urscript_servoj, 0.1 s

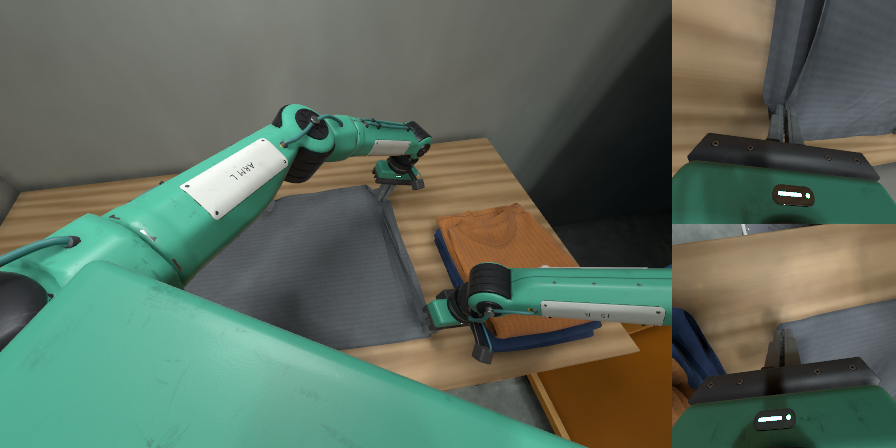R joints 81 36 -125 118 -110 47 -123, 381 -111 828, -13 22 -97, -49 83 25, 3. L joints 78 -2 -122 32 104 -77 66, 724 96 829, -14 22 -97, -48 84 26, 4. Torso joints 729. Base. Head 20 54. Camera 125 23 1510, 54 20 -82, 34 -94 0
servoj([1.4129, 0.6245, -2.1758, 2.0615, -1.9149, 0.8246, -2.1526]) # right
rq_move(247) # right
servoj([1.3586, -0.0409, -2.1340, 0.5647, 1.8216, -1.3371, 1.1432]) # left
rq_move(247) # left
set_torso([0.729])
set_base([0.000, 0.000, 0.0000])
set_head([0.3508, 0.9491])

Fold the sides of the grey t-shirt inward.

servoj([1.4083, 0.6266, -2.1793, 2.0507, -1.9068, 0.8112, -2.1678]) # right
rq_move(241) # right
servoj([1.3514, -0.0472, -2.1374, 0.5546, 1.8176, -1.3327, 1.1439]) # left
rq_move(255) # left
set_base([0.000, 0.000, 0.0001])
